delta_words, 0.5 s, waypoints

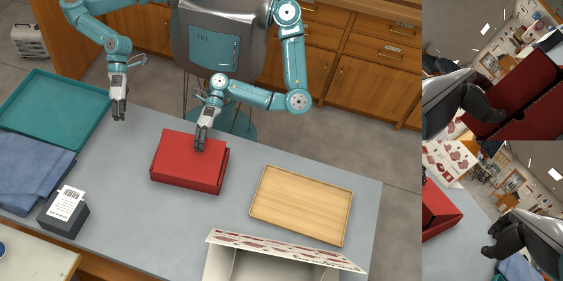R -265 1135 897, -2 98 -21, -6 -21 -98, 30, tips 15 24 125, 21 70 125, 4 70 126. L 1 1226 835, -13 84 -53, 20 55 81, 51, tips 15 -15 124, 21 -81 125, 4 -81 125. Base. Camera 1337, 3 82 57, 100 -3 0

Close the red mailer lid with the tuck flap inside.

R right 0 open 1t500500500i500500500m500500500 L left 4 down 12 away 8 tipaway 16 tipright 4 close 2t500499500i500501500m500501500 B500500500
